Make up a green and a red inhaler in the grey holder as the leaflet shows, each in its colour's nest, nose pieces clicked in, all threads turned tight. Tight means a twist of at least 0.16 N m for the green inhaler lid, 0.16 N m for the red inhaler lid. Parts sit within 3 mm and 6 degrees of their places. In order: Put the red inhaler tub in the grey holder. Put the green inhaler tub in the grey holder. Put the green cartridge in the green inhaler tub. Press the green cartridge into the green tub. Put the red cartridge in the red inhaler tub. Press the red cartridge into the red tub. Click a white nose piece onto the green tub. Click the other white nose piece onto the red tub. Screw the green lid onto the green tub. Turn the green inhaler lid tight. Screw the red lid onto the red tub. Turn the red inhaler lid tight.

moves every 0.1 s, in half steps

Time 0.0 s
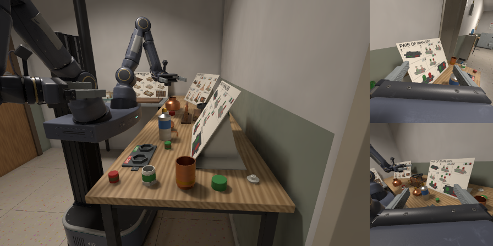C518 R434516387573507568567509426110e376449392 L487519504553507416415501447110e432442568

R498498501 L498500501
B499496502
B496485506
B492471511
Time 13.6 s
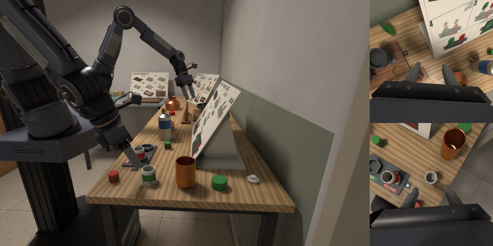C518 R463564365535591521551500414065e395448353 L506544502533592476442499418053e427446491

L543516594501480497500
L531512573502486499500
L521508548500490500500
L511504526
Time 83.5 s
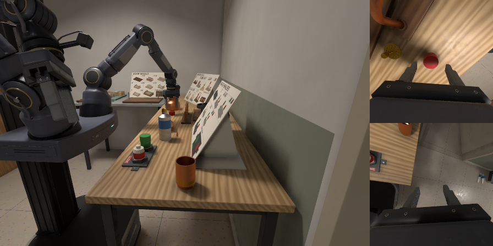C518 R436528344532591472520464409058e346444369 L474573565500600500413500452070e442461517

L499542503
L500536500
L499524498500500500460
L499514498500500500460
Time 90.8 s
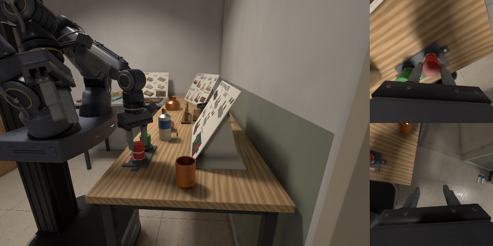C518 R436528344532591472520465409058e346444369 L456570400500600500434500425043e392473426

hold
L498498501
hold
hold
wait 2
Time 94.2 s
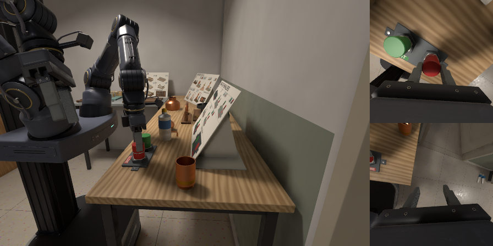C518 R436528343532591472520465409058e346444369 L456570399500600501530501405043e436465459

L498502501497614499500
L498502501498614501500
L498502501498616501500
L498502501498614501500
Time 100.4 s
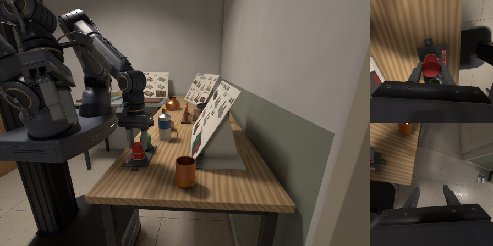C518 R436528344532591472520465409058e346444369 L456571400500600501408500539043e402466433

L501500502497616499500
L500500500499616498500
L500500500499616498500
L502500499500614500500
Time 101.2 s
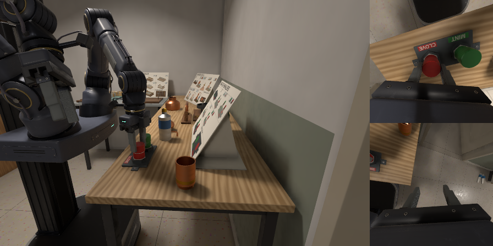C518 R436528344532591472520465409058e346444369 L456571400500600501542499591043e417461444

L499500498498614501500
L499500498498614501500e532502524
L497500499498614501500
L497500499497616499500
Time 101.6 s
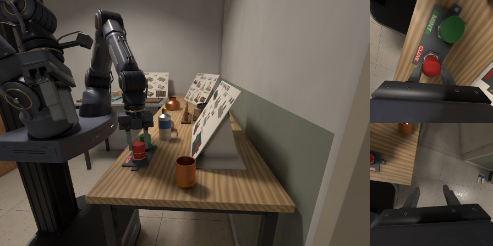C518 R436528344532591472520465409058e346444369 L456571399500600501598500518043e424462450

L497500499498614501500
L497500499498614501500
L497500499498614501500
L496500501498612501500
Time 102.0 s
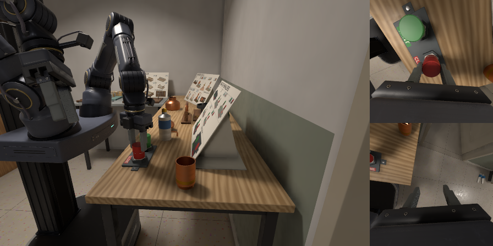C518 R436528344532591472520465409058e346444369 L456571399500600500585500448043e432463455

L496500501500614500500
L496500501500616500500
L497500502498616501500
L497500502498608501500
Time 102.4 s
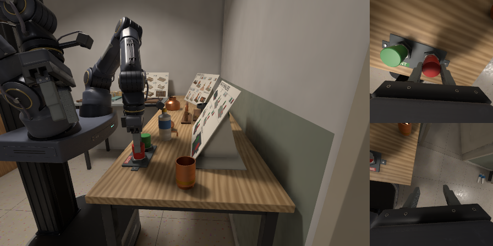C518 R436528343532591472520465409058e346444369 L456571399500600501516500401043e439467461

L497500502498584501500
L497500502500556500500e512506506
L498500501500544500500
L498500501500544500500
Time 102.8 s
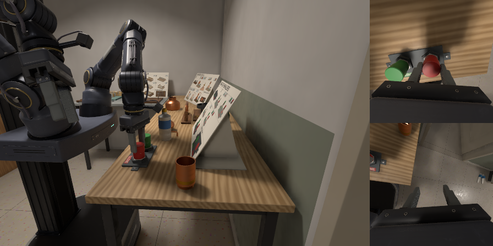C518 R436528344532591472520465409058e346443369 L456571399500600500464500407043e443469463

L499500503498544501500
L499500503498542501500
L498500501500534500500
L498500501500522500500
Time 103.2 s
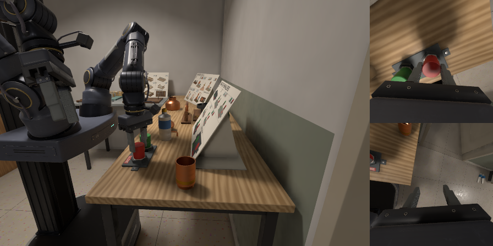C518 R436528344532591472520465409058e346443369 L456571399500600500443500418043e445470465

L497498502500494500500
hold
hold
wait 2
L498498501500500500515
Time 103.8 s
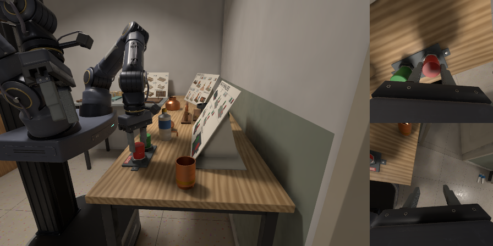C518 R436528344532591472520465409058e346443369 L456571400500600500445500416043e445470465

hold
hold
hold
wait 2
L499496503
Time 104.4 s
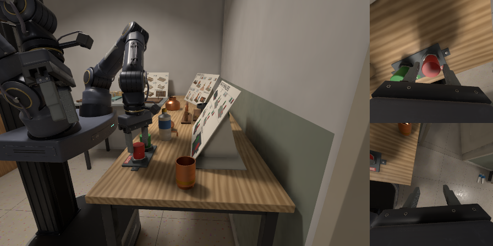C518 R436528344532591472520465409058e346443369 L456571399500600500445500416058e445470465

L499486503497500499500
L498470501495500496500
L500452500493498493500
L502442499489498491500
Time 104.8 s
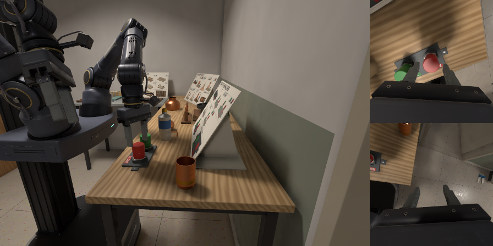C518 R436528344532591472520465409058e346443369 L456564399503600496446498416058e443466467

L503446498481500487500
L504458495476500483500
L504458495474500479500
L504456495474500479500
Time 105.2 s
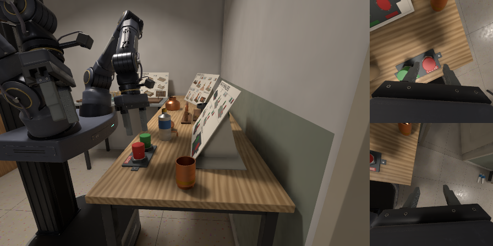C518 R436528344532591472520465409058e346443369 L457554398516596479445491417058e438457475

L502458496476500483500
L501464497481500487500
L500476500486500490500
L500486500493500493500
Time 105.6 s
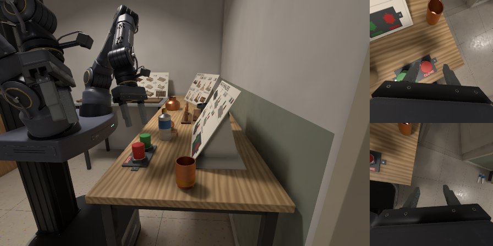C518 R436528344532591472520465409058e346443369 L458548397525591467444485418058e432451480

hold
hold
hold
hold
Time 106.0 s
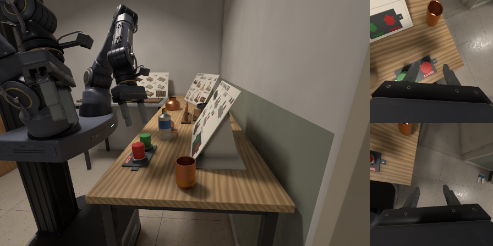C518 R436528344532591472520465409058e346443369 L458548397526591467444486419058e431450480

hold
hold
hold
hold
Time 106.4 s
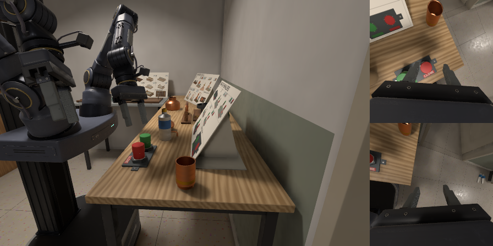C518 R436528344532591472520465409058e346443369 L458548397526591467444486419058e431450480

done
